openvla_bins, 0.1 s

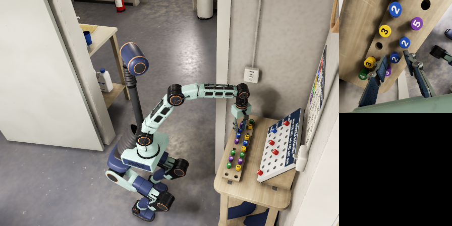R 416 90 1726, 11 72 68, -92 34 -21, 45. Base. Camera 2115, -10 -73 -68

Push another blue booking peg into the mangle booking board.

128 128 128 128 128 128 83 128 128 128
